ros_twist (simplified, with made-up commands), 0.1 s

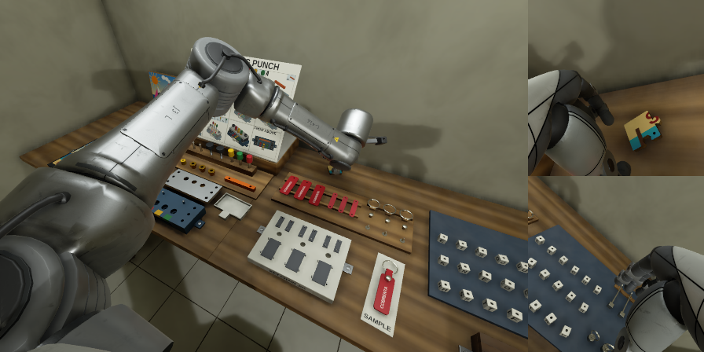R 479 -429 1049, 0 0 -100, 99 14 0, 104, tips 9 -10 133, 25 112 135, 7 113 135, -11 113 131. L 772 122 883, 0 0 -100, -85 -52 0, 30, tips 14 -19 122, 16 -83 124, 7 -47 80, -11 -43 71. Base. Head 28 42. Camera 129 37 1382, 66 35 -67, 47 -88 0

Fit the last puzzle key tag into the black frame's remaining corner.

right_twist: {linear: {x: 0.000, y: 0.000, z: 0.000}, angular: {x: 0.00, y: 0.00, z: 0.00}}
right_gripper: {position: 0.104}
right_thumb: {thumb_x: 0.000, thumb_y: 0.000, thumb_z: 0.000}
right_index: {index_x: 0.000, index_y: 0.000, index_z: 0.000}
right_middle: {middle_x: 0.000, middle_y: 0.000, middle_z: 0.000}
right_ring: {ring_x: 0.000, ring_y: 0.000, ring_z: 0.000}
left_twist: {linear: {x: 0.082, y: -0.005, z: -0.091}, angular: {x: 0.00, y: 0.00, z: 0.00}}
left_gripper: {position: 0.030}
left_thumb: {thumb_x: 0.000, thumb_y: 0.000, thumb_z: 0.000}
left_index: {index_x: 0.000, index_y: 0.000, index_z: 0.000}
left_middle: {middle_x: 0.000, middle_y: 0.000, middle_z: 0.000}
left_ring: {ring_x: 0.000, ring_y: 0.000, ring_z: 0.000}
cmd_vel: {linear: {x: 0.000, y: 0.000}, angular: {z: 0.00}}
head: {pan: 0.00, tilt: 0.00}
